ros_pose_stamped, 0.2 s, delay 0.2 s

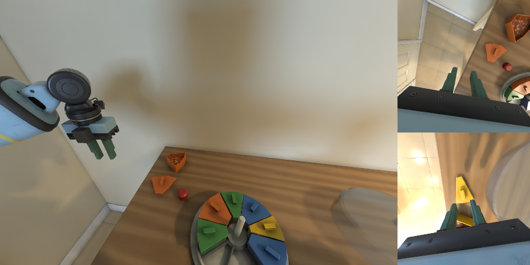R 238 -530 88, 0 0 -100, 98 19 0, 31. L 449 350 199, 0 0 -100, 15 -99 0, 31. Base. Camera 182 14 477, 84 13 -53, 15 -99 0
right_pose: {position: {x: 0.2376, y: -0.5298, z: 0.0880}, orientation: {x: -0.638, y: -0.770, z: -0.002, w: 0.001}}
right_gripper: {position: 0.0307}
left_pose: {position: {x: 0.4490, y: 0.3501, z: 0.1993}, orientation: {x: 0.997, y: 0.074, z: 0.002, w: 0.001}}
left_gripper: {position: 0.0307}
base: {forward: 0.0000, left: 0.0000, turn_left: 0.000}

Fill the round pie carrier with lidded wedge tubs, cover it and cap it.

right_pose: {position: {x: 0.2362, y: -0.5303, z: 0.0687}, orientation: {x: -0.638, y: -0.770, z: -0.003, w: 0.000}}
left_pose: {position: {x: 0.4490, y: 0.3500, z: 0.1994}, orientation: {x: 0.997, y: 0.074, z: 0.002, w: 0.001}}
